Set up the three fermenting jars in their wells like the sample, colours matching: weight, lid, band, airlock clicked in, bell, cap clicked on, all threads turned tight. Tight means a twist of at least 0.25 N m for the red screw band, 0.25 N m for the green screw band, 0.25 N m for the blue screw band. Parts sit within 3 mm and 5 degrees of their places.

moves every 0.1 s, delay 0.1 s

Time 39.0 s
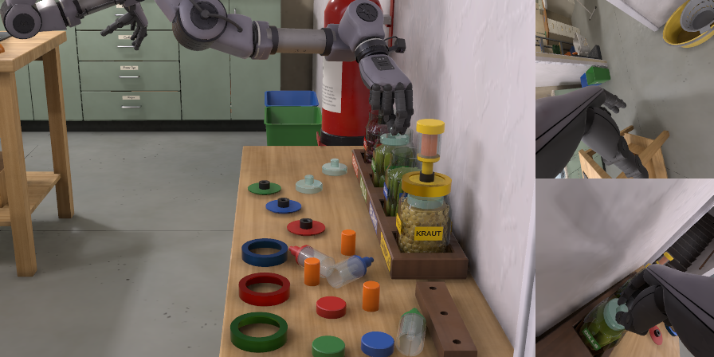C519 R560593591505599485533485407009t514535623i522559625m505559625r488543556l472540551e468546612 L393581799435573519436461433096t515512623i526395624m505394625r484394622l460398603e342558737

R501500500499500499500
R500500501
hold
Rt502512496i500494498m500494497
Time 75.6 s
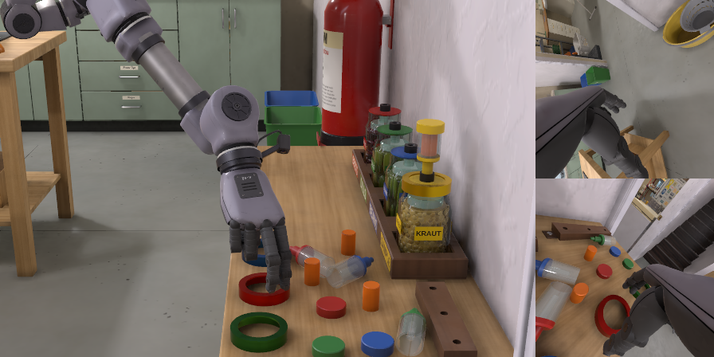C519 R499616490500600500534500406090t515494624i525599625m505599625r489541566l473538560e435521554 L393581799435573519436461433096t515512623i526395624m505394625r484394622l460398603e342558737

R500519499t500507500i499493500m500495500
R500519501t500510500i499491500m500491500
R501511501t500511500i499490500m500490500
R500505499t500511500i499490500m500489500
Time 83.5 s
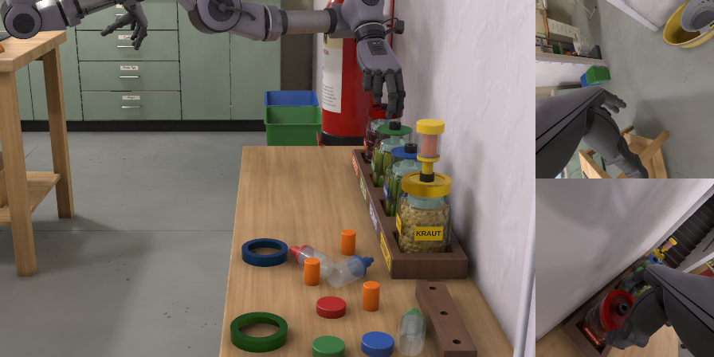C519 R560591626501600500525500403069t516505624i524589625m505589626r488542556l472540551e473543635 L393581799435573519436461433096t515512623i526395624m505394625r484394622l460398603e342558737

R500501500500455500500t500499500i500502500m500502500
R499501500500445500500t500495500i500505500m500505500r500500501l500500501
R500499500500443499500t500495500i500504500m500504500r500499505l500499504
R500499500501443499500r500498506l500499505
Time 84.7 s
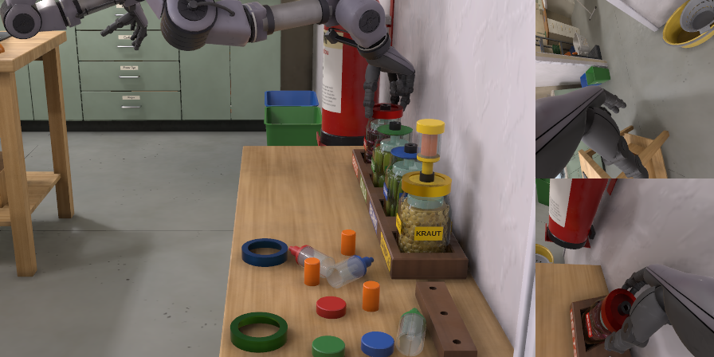C519 R560591626500600498566502575080t515499624i525594625m505594625r489540566l473538559e466541594 L393581799435574519436461433096t515512623i526395624m505394625r484394622l460398603e342558737

R501498500502450501500
R500498501502463501500
R499498503501481501500
hold
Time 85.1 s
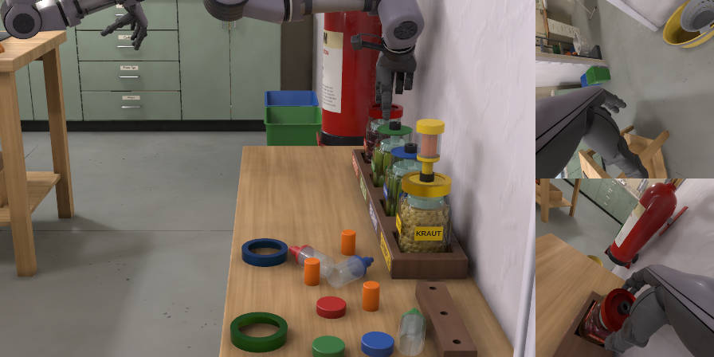C519 R560591625500600500505500600080t515499624i525594625m505594625r489540566l473538559e483529605 L393581799435574519436461433096t515512623i526395624m505394625r484394622l460398603e342558737

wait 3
R500500500
hold
hold
Rt500502500i500498500m500498500
R500500501500501500500t500506500i499495500m500494500
Rt500509500i499491500m500491500
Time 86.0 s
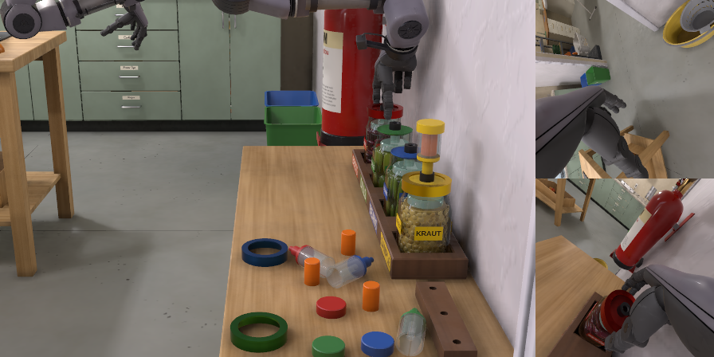C519 R560591626500600500500500600079t515500624i525593625m505594625r489540566l473538559e485528607 L393581799435573519436461433096t515512623i526395624m505394625r484394622l460398603e342558737

R500500500500504500500t500511500i499490500m500489500
R501500499500520500500t500501500i500501500m500499500
R500501499500538499500t500509500i500498500m500498499r500500499l500500499
R499501500500549499500t500517500i500494500m500494499r500500497l500500497
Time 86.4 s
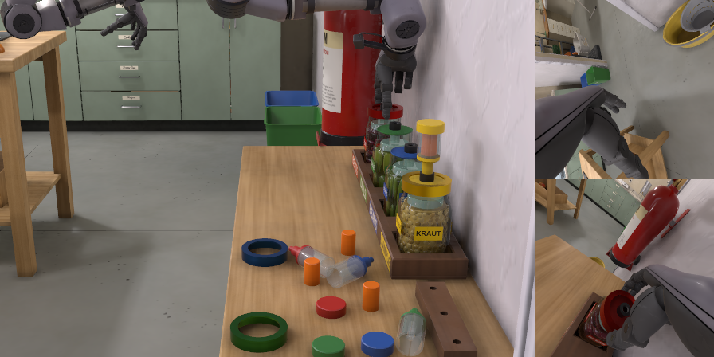C519 R560591626500600500506500600068t515504624i524587625m505587625r489540566l473538559e481531604 L393581799435573519436461433096t515512623i526395624m505394625r484394622l460398603e342558737

R499500501500554500500t501521499i499490500m500490499
R500500501501557500500t502519499i499490500m500489499r500500497
R500500501501558499500t503520499i499488500m500487499r500500497l500500498
R501500501500557499500l500500498
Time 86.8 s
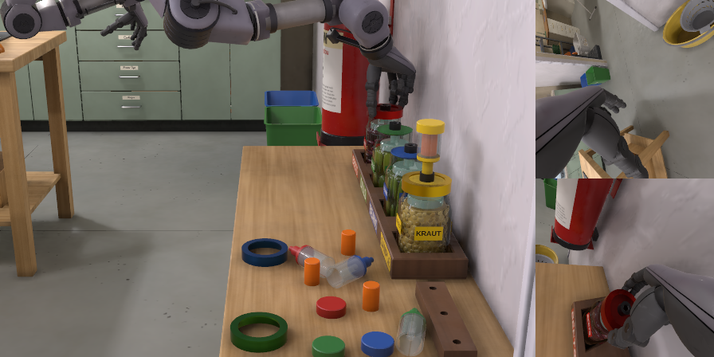C519 R560591626499600499570501572067t514507624i524588625m505589625r489540563l473538557e464543594 L393581799435573519436461433096t515512623i526395624m505394625r484394622l460398603e342558737

R501500501499557499500r500500497l500500498
R501500501499558499500r500501497l500501498
R501500501499559499500
R501500500499558500500t502521498m500489498r500501498l500501498
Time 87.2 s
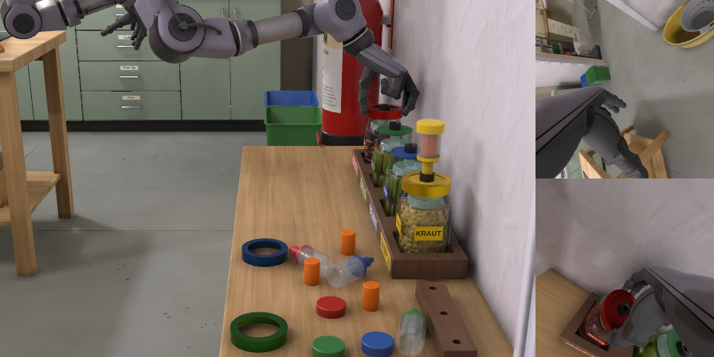C519 R560591626499600501599501487066t515506625i524587625m505587625r489540559l473538554e457551608 L393581799435573519436461433096t515512623i526395624m505394625r484394622l460398603e342558737

R501500500499558500500
R501500500499557500500
R500500501499557501500r500501499l500501499
R500500501499541501500
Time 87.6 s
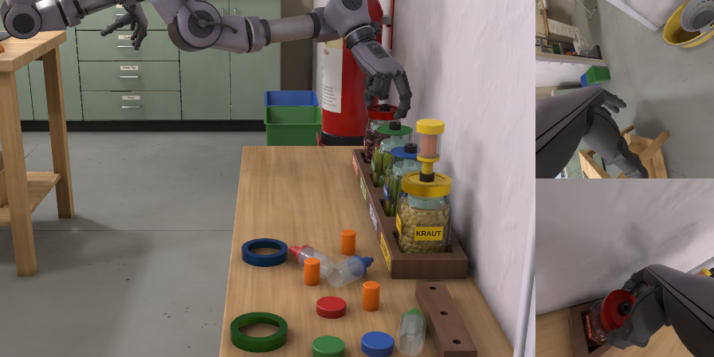C519 R560592626500600501558501418066t515506624i524587626m505587625r488541557l473539552e466549628 L393581799435573519436461433096t515512623i526395624m505394625r484394622l460398603e342558737

R500499501499519501500
hold
R500499500499501500500
hold
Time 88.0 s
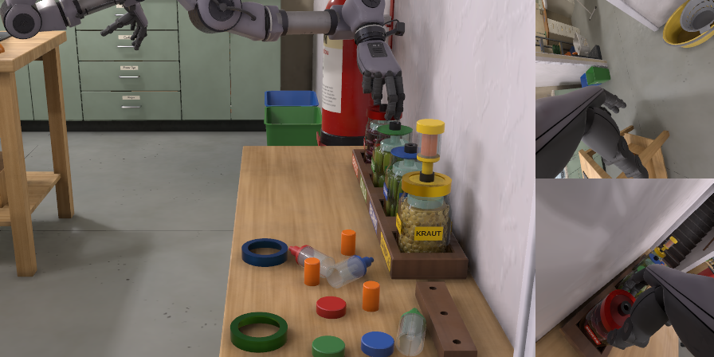C519 R560592626500600501524501403066t515506624i524587626m505587625r488542556l472540552e473542635 L393581799435573519436461433096t515512623i526395624m505394625r484394622l460398603e342558737

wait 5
R501499500
hold
hold
R500499500500499500500t502514500i499493500m500493500
Rt500503500i500498500m500498500
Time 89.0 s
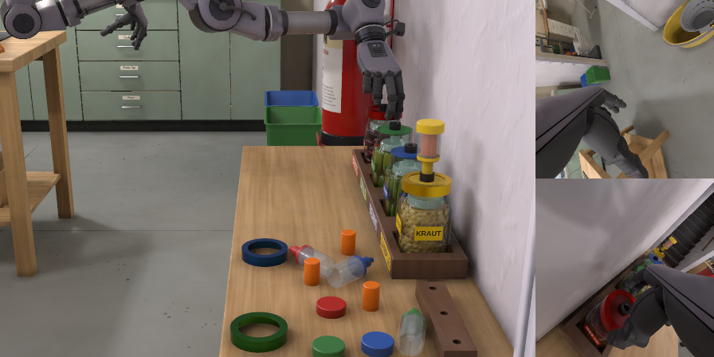C519 R560592626500600500524500403066t515506624i524587626m505587625r488542556l472540552e474542635 L393581799435573519436461433096t515512623i526395624m505394625r484394622l460398603e342558737

R501499500500497500500t500499500i500501500m500501500
R501499500500492500500
R500499500500474500500t500499500i500501500m500501500
R499501500500456500500i500501500m500501500
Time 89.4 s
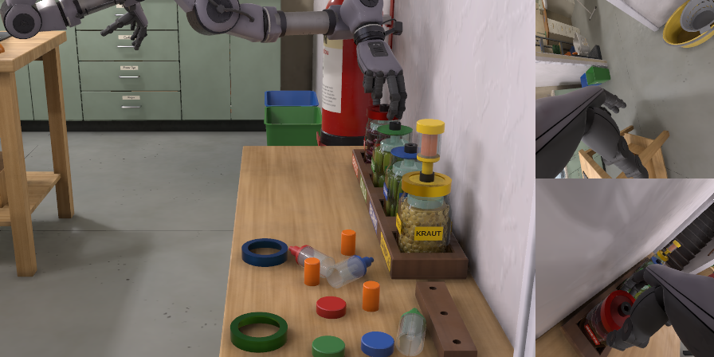C519 R561591626500600500533500406070t515504624i524588626m505589625r488542556l472540552e472543634 L393581799435573519436461433096t515512623i526395624m505394625r484394622l460398603e342558737

R498501500500445500500t500497500i500504500m500503500
R499500500500443500500t500495500i500505500m500505500r500499504l500499503
R500500500500442500500t500497500m500504500r500498506l500499504
R499500500501444500500r500498506l500499505
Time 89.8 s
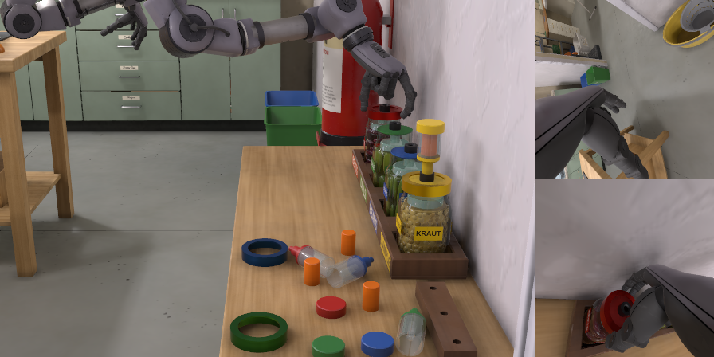C519 R561591626499600500585500447076t515501624i525592626m505592625r488542557l472539552e460552620 L393581799435573519436461433096t515512623i526395624m505394625r484394622l460398603e342558737

R499500500501443499500r500499505l500499504
R499499500501442499500r500500504l500499504
R500500500501443500500
R501499500501443500500
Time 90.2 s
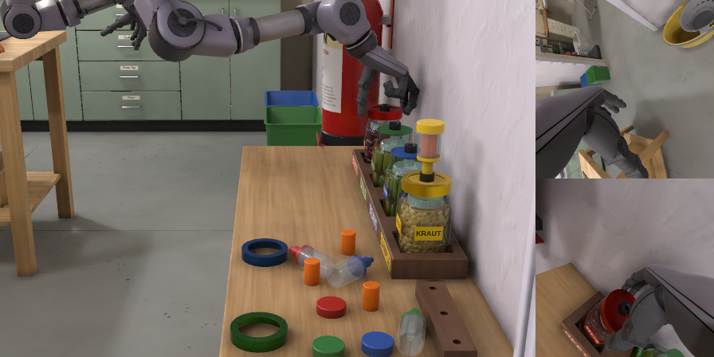C519 R560592626500600499594500534079t515500624i525593626m505594625r489540565l473538559e458549600 L393581799435574519436461433096t515512623i526395624m505394625r484394622l460398603e342558737

R500499499501443500500
R500499499501445501500
R501499499501447501500
R501499500501451501500
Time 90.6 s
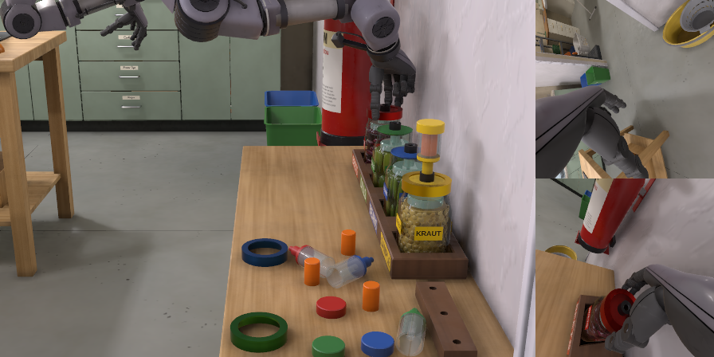C519 R560592626500600499541501591079t515500624i525593626m505594625r489540566l473538559e470538596 L393581799435573519436461433096t515512623i526395624m505394625r484394622l460398603e342558737

R499499501501463501500
R498499502501482501500
R498500501
hold
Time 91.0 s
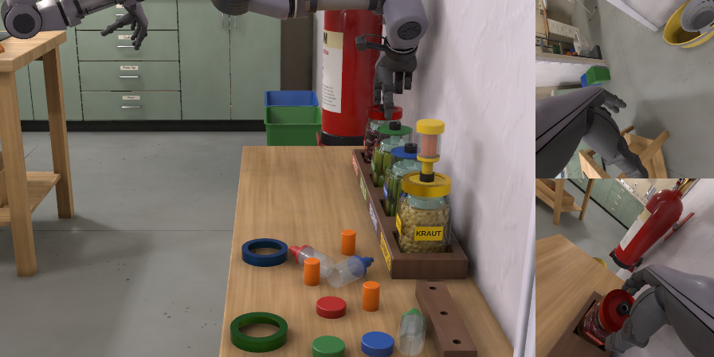C519 R560591626501600500501500600079t515500624i525593626m505594625r489540566l473538559e485528607 L393581799435574519436461433096t515512623i526395624m505394625r484394622l460398603e342558737

hold
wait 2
R499501500
hold
hold
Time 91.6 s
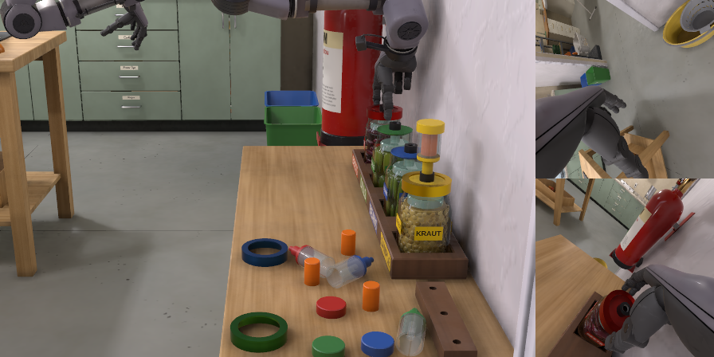C519 R560591626500600500501500600079t515500624i525593626m505594625r489540566l473538559e485528607 L393581799435573519436461433096t515512623i526395624m505394625r484394622l460398603e342558737

hold
Rt500503500i500499500m500498500
Rt500506500i500495500m500494500
Rt500509500i499492500m500491500
R501500500500504500500t500511500i499490500m500490500
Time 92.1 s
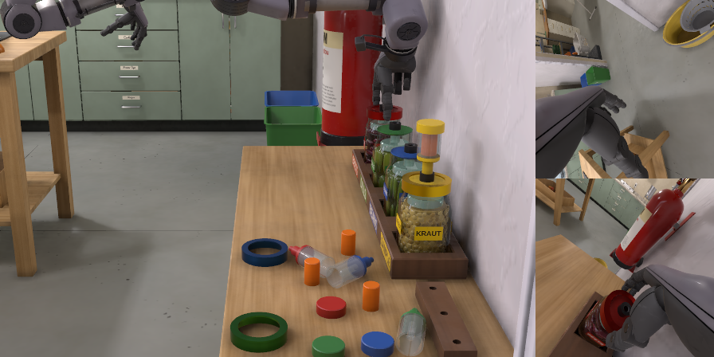C519 R560592626500600500501500600075t515502624i525592626m505592625r489540566l473538559e485528607 L393581799435573519436461433096t515512623i526395624m505394625r484394622l460398603e342558737

R501501500500520500500t500501500i500501500m500499500
R500501499500536500500t501520499i500493500m500492499r500500499l500500499
R498501499500547500500t502539494i499484499m500483497r500500497l500500497
R499500501500553500500t504551487i498474497m500475494
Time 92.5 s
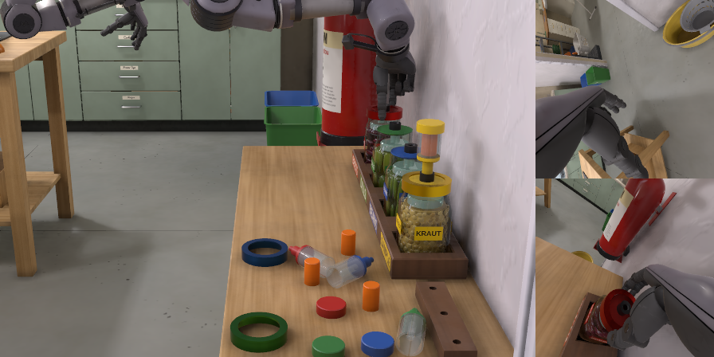C519 R560592625500600499535501594067t514507624i524588626m505588625r489540565l473538559e477534600 L393581799435573519436461433096t515512623i526395624m505394625r484394622l460398603e342558737

R500500502500557499500t505549487r500500497
R501500502500557499500t506550485i498472496m500472493r500500497l500500498
R501500502500557499500t507550485l500500498
R501500501500557499500r500500497l500500498
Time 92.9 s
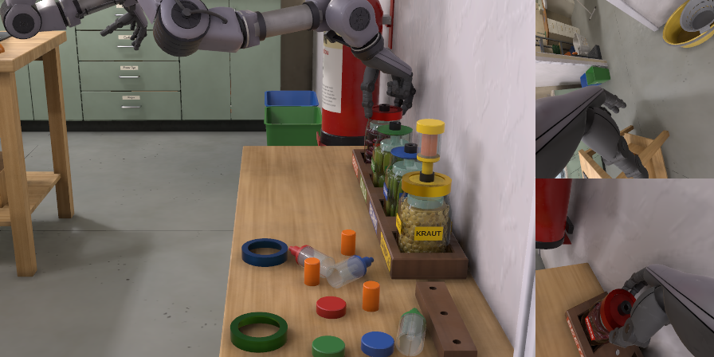C519 R560592626499600500592501539065t513508624i524587625m505587625r489540561l473538556e461545596 L393581799435573519436461433096t515512623i526395624m505394625r484394622l460398603e342558737

R501500501500557499500t508551485m500473493r500501497l500501498
R502500501499558499500t508549486i498474496l500501498
R502500501499558500500t507546488i498475497m500475494r500501498l500501498
R502500501499558500500t507544489i498477497m500477495r500501498l500501498
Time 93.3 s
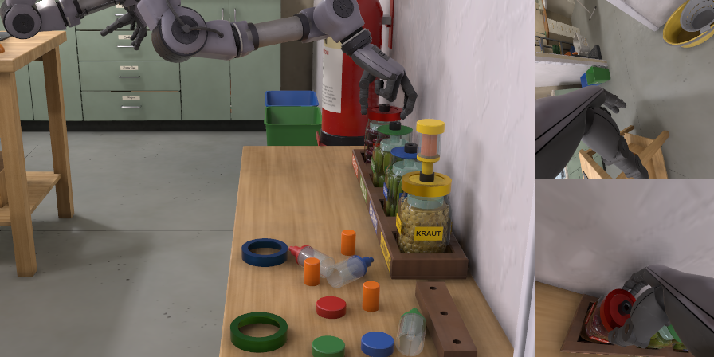C519 R560592626499600501591501459065t514507624i524587625m505587625r488541558l473539553e458552613 L392581799435573519436461433096t515512623i526395624m505394625r484394622l460398603e342558737

R502500501499557500500t506542491i498479498m500479496
R501500501498558500500t506541491i498480498m500480496r500501499l500501499
R501499501498544500500t506540492l500501499
R500499500498521500500t511539493i498481499
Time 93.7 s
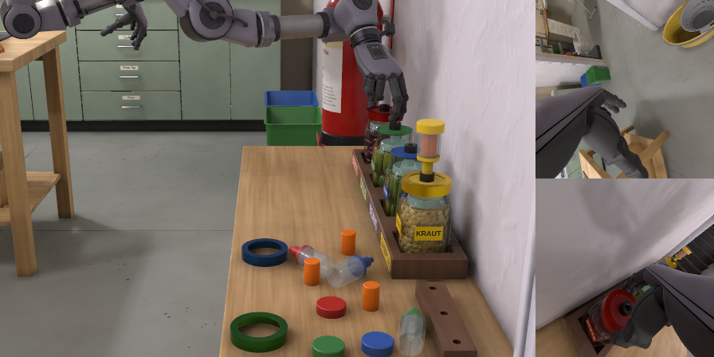C519 R560593626500600501542501409065t510507624i524587625m505587625r488542556l472540551e469546632 L392581799435573519436461433096t515512623i526395624m505394625r484394622l460398603e342558737

Rt513538493
R500499500500503501500
Rt513541491i498479498m500478495
Rt513546489i498476497m500475494
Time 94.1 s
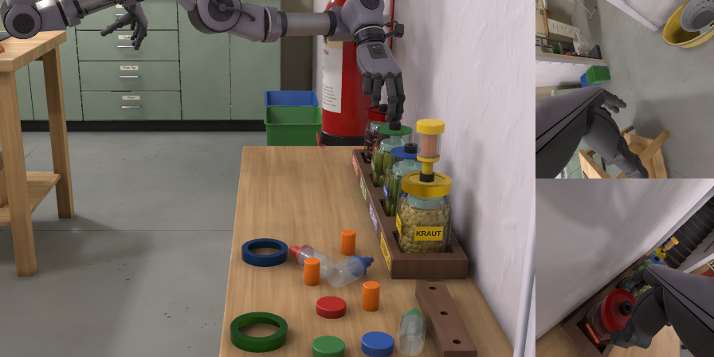C519 R560593626500600500525500403065t510507624i524587626m505588625r488543556l472540551e473543635 L393581799435573519436461433096t515512623i526395624m505394625r484394622l460398603e342558737

Rt514548487i498475497m500474494
Rt514549487
Rt514548487
R500498500
hold
Rt514547488i497476497m499475494
hold
Rt514546488m499476494
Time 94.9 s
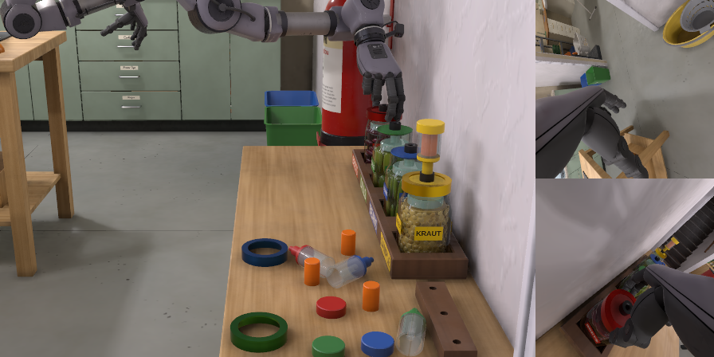C519 R560592626500600500526500403065t512507624i524587626m505588625r488543556l472540551e473542635 L393581799435573519436461433096t515512623i526395624m505394625r484394622l460398603e342558737

R500498499500501500500t510541491i498479498m499479496
R498498499500495500500t510534494i498483499m499482497
R496498498499489500500t509529496i498486499m499485498
R497498498499481500500t507526497i498487499m499487498
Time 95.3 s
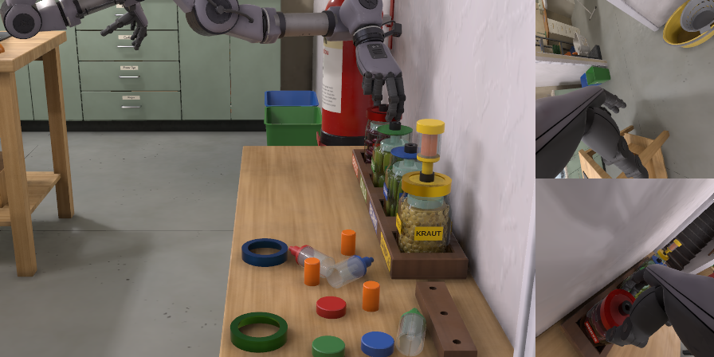C519 R560592626500600500532501405065t519507625i524587626m505587625r488543556l472540551e472543634 L393581799435573519436461433096t515512623i526395624m505394625r484394622l460398603e342558737

R499498499500478500500t501523498i498488500m499488498
R500498499500485499500t496521498i498488499m499490498
Rt495520499i498490500m499491499
Rt495520499m499492499
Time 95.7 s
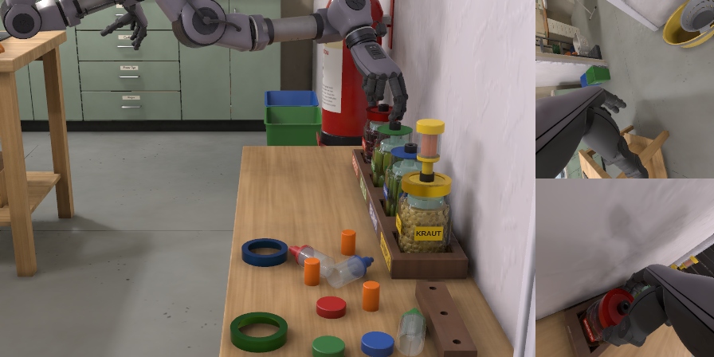C519 R559592625500600500554500416066t522506624i524587625m505586625r488543556l472540551e466548629 L392581799435573519436461433096t515512623i526395624m505394625r484394622l460398603e342558737

Rt497519499i499491500m499492499
Ri499492500
Rt498518499
R500499500
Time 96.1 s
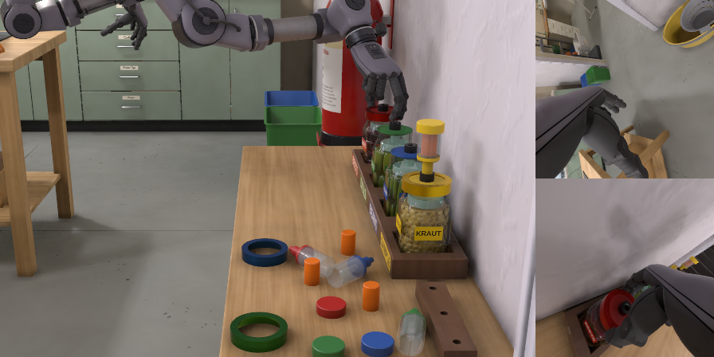C519 R559592625500600500554500416066t519506625i524587626m505587626r488543556l472540551e466549629 L393581799435573519436461433096t515512623i526395624m505394625r484394622l460398603e342558737

R500499500500502500500
R500499500500506500500
R500499500500506500500t499518499
hold
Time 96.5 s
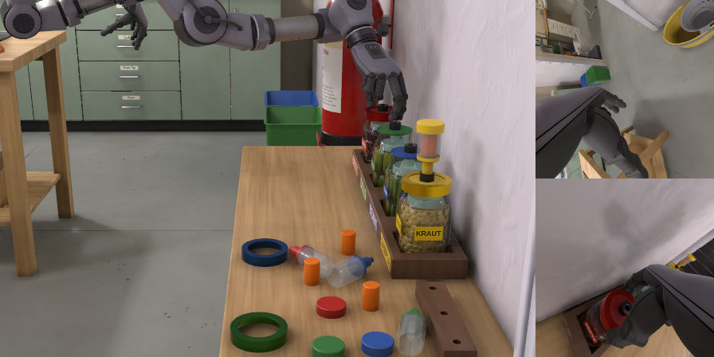C519 R559592625500600500549500413066t517506625i524587626m505587626r488543556l472540551e466548629 L393581799435573519436461433096t515512623i526395624m505394625r484394622l460398603e342558737

hold
Rt500512500i500495500m500494499
Rt500503500i500498500m500498500
Rt500499500i500501500m500501500
hold
Ri500501500m500501500
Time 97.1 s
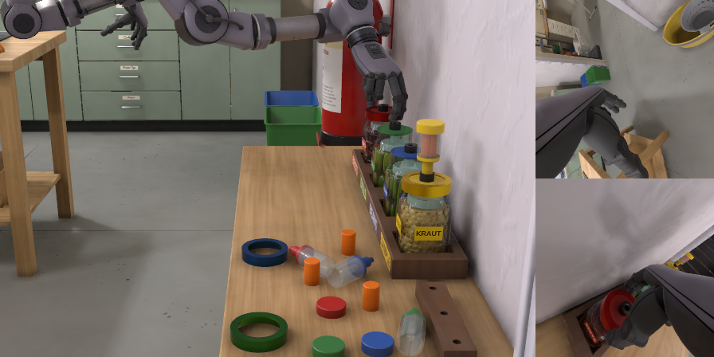C519 R560592625500600500548500412069t517504625i524589626m505589626r488543556l472540551e467548630 L393581799435573519436461433096t515512623i526395624m505394625r484394622l460398603e342558737

R500498500t500499500i500501500m500501500
R500487500t500497500i500503500m500503500
R497477499500498500500t499493500i501507500m500507500r500499503l500499503
R481479492498486497500t499491500i501510500m500509500r500499505l501498505
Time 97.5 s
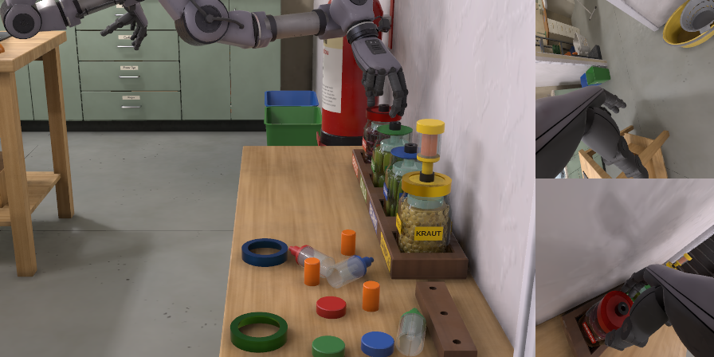C519 R560588625501600500548500412074t517502625i525591626m505591626r488543556l472540551e467548630 L393581799435573519436461433096t515512623i526395624m505394625r484394622l460398603e342558737

R461489484496473495500i501506500r500499505l501498506
R443504480495466496500t499497500r500499506l500499505
R439514482496464498500r500499505l500499504
R441520486497465501500r500499504
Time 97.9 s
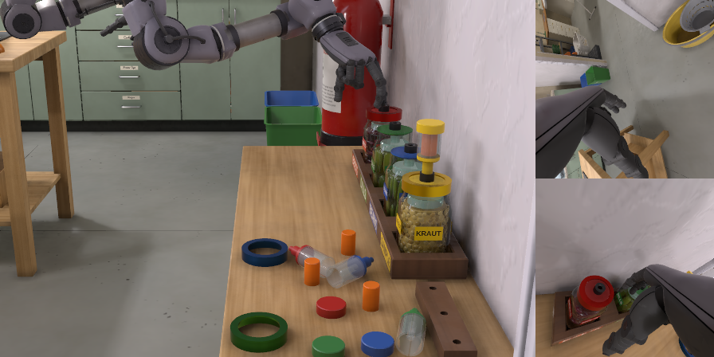C519 R543586619507600496577492437090t515494625i525599626m505599626r489541563l473538558e449556613 L393581799435574519436461433096t515512623i526395624m505394625r484394622l460398603e342558737

R448521489499469502500
R462517494500476503500
R474512496500484502500
R488506499500492501500
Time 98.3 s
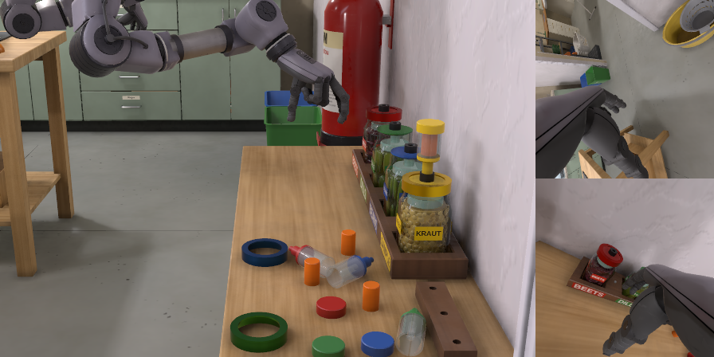C519 R523593615506600496596493472090t515494625i525599626m505599626r489540566l473537559e425554589 L392582799435573519436461433096t515512623i526395624m505394625r484394622l460398603e342558737

R495503499
hold
hold
hold
hold
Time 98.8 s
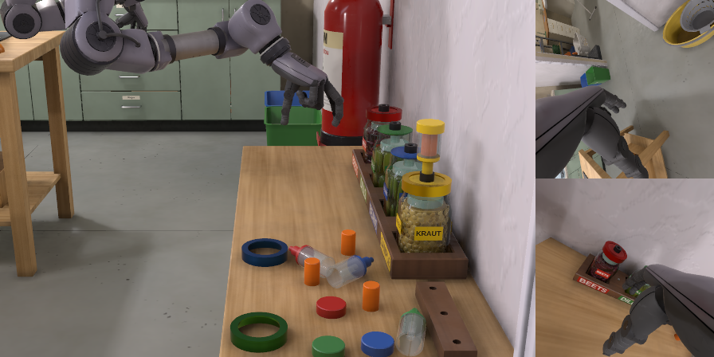C519 R521594615505600496597494476090t515494625i525599626m505599626r489540566l473537559e422552585 L393581799435573519436461433096t515512623i526395624m505394625r484394622l460398603e342558737

R500501500
hold
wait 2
B499498500
B496494502
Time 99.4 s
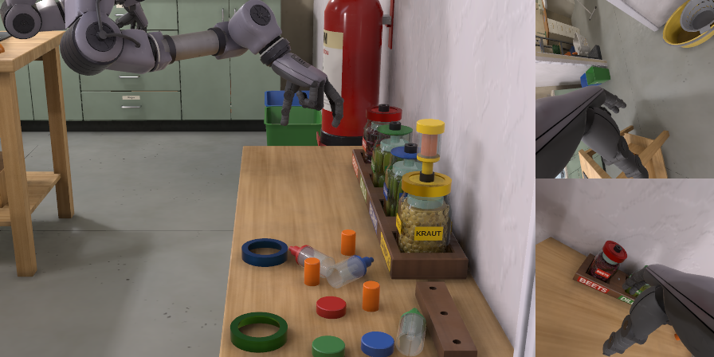C519 R521594615505600496597494476090t515494625i525599626m505599626r489540566l473537559e422552585 L393581799435573519436461433096t515512623i526395624m505394625r484394622l460398603e342558737

B491487505
B485478509
B479470511
R500500498500499500500 B475464513
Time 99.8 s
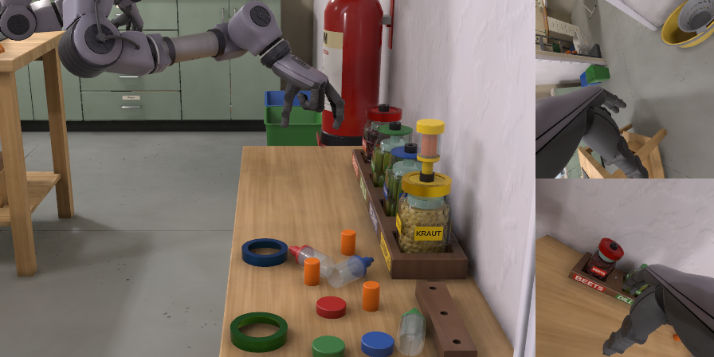C519 R521594609505600496597494478090t515494625i525599626m505599626r489540566l473537559e422552579 L390581791435574518438461432096t515512623i526395624m505394625r484394622l460398603e340558730

B471459516
B468453519
B465448520
B462444521
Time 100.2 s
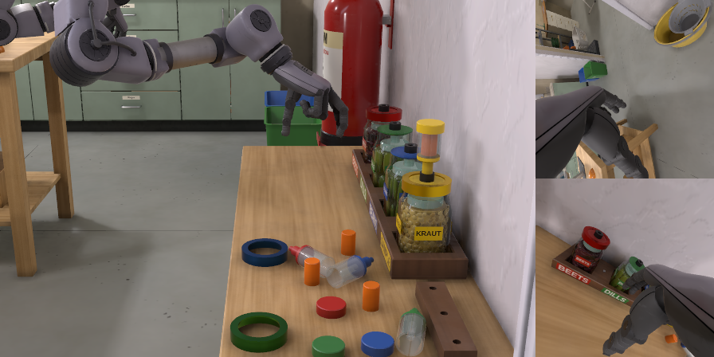C519 R522595594506600497598494484090t515494625i525599626m505599626r489540566l473537559e424552561 L381581770434574515441461429096t515512623i526395624m505394625r484394622l460398603e335558708

B460442522
B459441522
B459440523
B461441522
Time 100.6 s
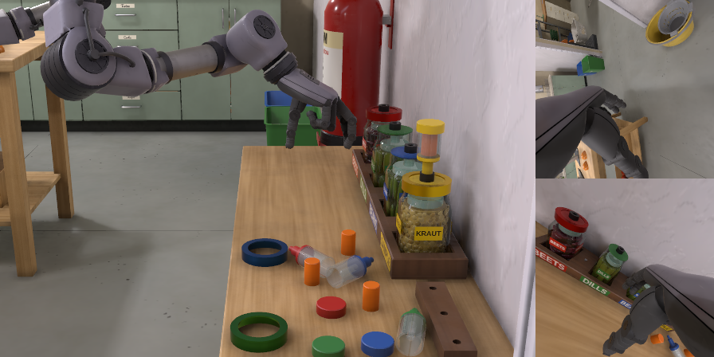C519 R523595576506600497599494489090t515494625i525599626m505599626r489540566l473537559e428552534 L373581744433574511445461426096t515512623i526395624m505394625r484394622l460398603e330558676

B462443522
B463445521
B465449520
B468454517
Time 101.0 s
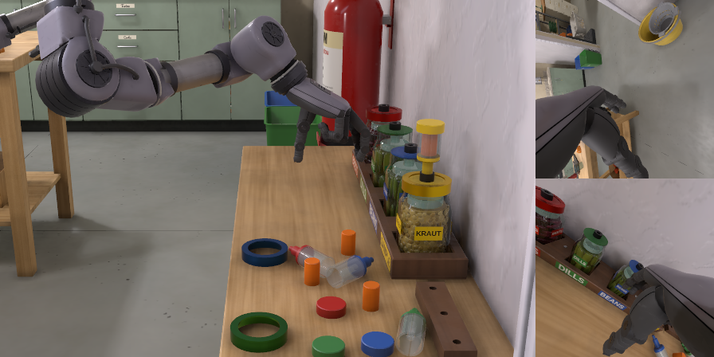C519 R527595554506600497600494496090t515494625i525599626m505599626r489540566l473537559e434552509 L365582710433574506450461422096t515512623i526395624m505394625r484394622l460398603e327558644

B472460515
B476466513
B481472511
B487480508
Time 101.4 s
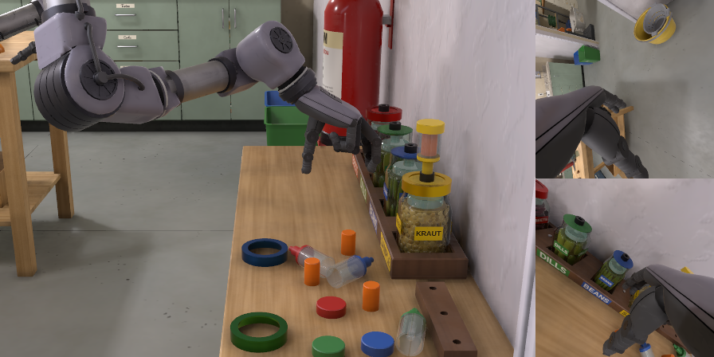C519 R529594540506600497600494501090t515494625i525599626m505599626r489540566l473537559e439552490 L361582690432574503454461420096t515512623i526395624m505394625r484394622l460398603e326558620

B492488505
hold
hold
hold
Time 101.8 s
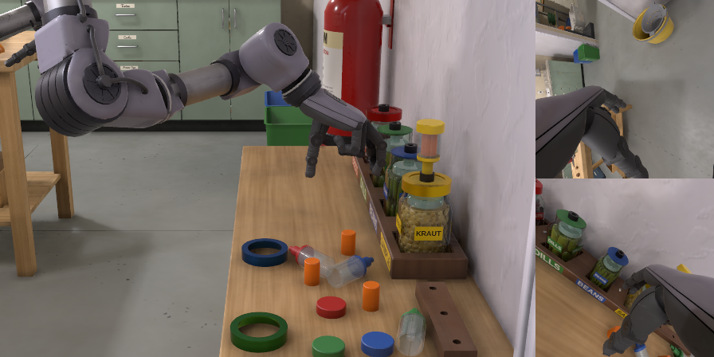C519 R530595537506600498600494502090t515494625i525599626m505599626r489540566l473537559e441552484 L360582684432573503455461420096t515512623i526395624m505394625r484394622l460398603e326558612

hold
hold
hold
R486509493499489501500
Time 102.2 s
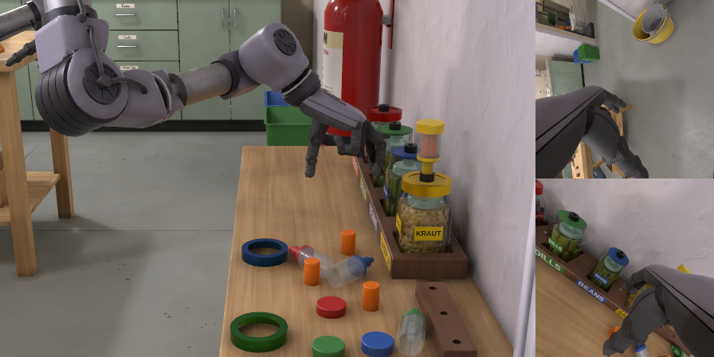C519 R530595538506600498600494502090t515494625i525599626m505599626r489540566l473537559e441552484 L360581685432573503455461420096t515512623i526395624m505394625r484394622l460398603e326558612

R470520486499477503500
R455529477498468505500
R449533474499462505500
R448533473500462505500
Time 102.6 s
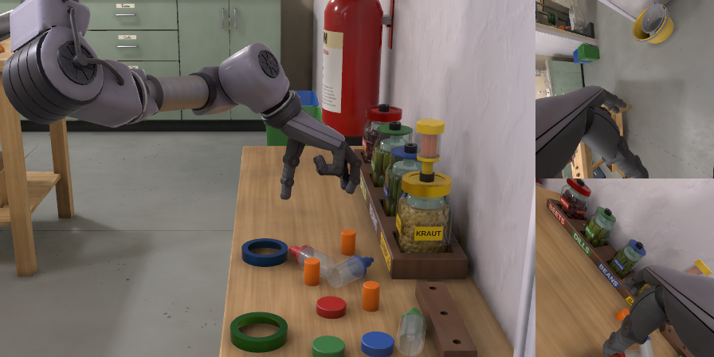C519 R517603531503600497594499535090t515494625i525599626m505599626r489540566l473537559e437544470 L360581685432574503455461420096t515512623i526395624m505394625r484394622l460398603e326558612

R454529476502466504500
R466522482503473502500
R478515487503480500500
R489508493502489500500
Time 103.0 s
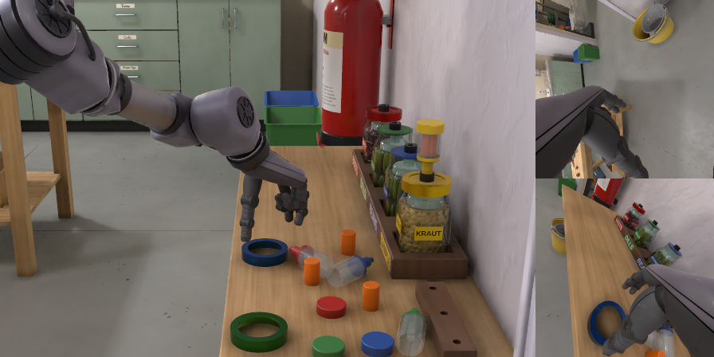C519 R500614522500600499569501572090t515494625i525599626m505599626r489540566l473537559e434528454 L360581685432573503455461420096t515512623i526395624m505394625r484394622l460398603e326558612

hold
R500500500
hold
hold
hold
